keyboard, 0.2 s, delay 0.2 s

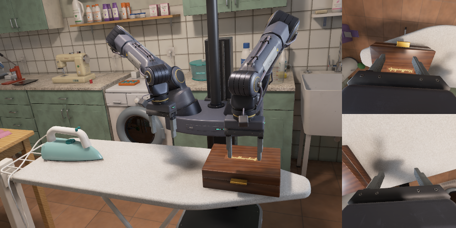R -69 424 976, 0 100 1, -82 -1 57, 84. L 184 425 753, 0 100 -1, -94 0 35, 76. Base. Camera 1436, -3 34 94, 100 10 0

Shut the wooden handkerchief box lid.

L> d14 r13 w13
